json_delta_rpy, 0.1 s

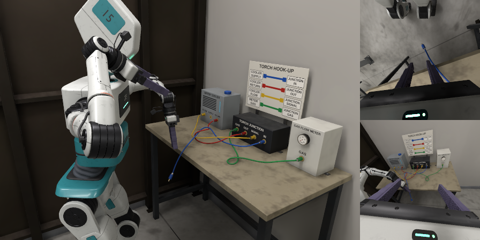R 293 -130 1285, 62 61 -50, 55 -79 -29, 128. L 354 188 890, 16 -18 -97, -17 96 -21, 44. Base. Camera 390 -1078 1470, -1 95 -33, 100 1 1

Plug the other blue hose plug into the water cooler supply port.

{"left": {"position": {"x": -7.6, "y": 1.3, "z": -18.3}, "rotation": {"roll": -1.1, "pitch": -0.9, "yaw": 2.2}}}
